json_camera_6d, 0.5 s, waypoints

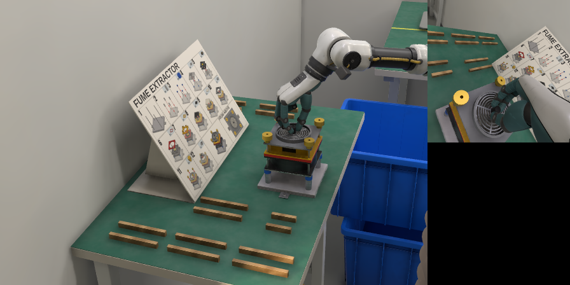R 201 -39 1515, 5 87 49, -98 14 -15, 6, tips 15 38 124, 23 58 125, 6 58 125, -10 43 56, -22 42 51. Base. Camera 893, -6 -86 -50
{"arm": {"position": [0.201, -0.039, 1.515], "rotation": [0.202, 0.474, -0.857, -0.978, 0.145, -0.151], "gripper": 0.006, "thumb": [0.015, 0.038, 0.124], "index": [0.023, 0.058, 0.125], "middle": [0.006, 0.058, 0.125], "ring": [-0.010, 0.043, 0.056], "little": [-0.022, 0.042, 0.051]}, "base": [0.000, 0.000, 0.000]}

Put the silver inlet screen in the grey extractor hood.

{"arm": {"position": [0.202, -0.037, 1.516], "rotation": [0.202, 0.473, -0.858, -0.978, 0.145, -0.150], "gripper": 0.012, "thumb": [0.015, 0.033, 0.124], "index": [0.024, 0.063, 0.125], "middle": [0.006, 0.063, 0.125], "ring": [-0.010, 0.044, 0.056], "little": [-0.021, 0.042, 0.051]}, "base": [0.001, 0.000, 0.000]}
